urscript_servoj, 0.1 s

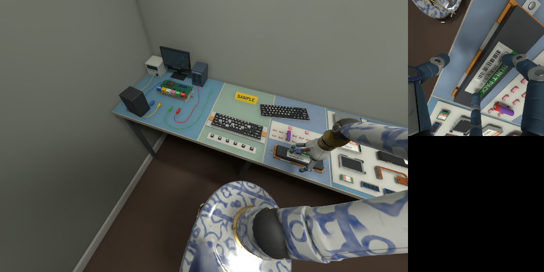R joints 68 34 53 119 -38 46 9, 421 -161 53, 0 0 -100, 100 -1 0, 92, tips 0 -54 147, 46 27 147, -47 27 147. Torso joints 484. Camera 4 176 690, 49 19 -85, 36 -93 0
servoj([1.1790, 0.5953, 0.9288, 2.0722, -0.6667, 0.8004, 0.1641])
rq_move(91)
set_thumb([0.000, -0.054, 0.147])
set_index([0.046, 0.027, 0.147])
set_middle([-0.047, 0.027, 0.147])
set_torso([0.484])

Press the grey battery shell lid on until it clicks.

servoj([1.1661, 0.6054, 0.9140, 2.0739, -0.6786, 0.7890, 0.1738])
rq_move(89)
set_index([0.047, 0.027, 0.147])
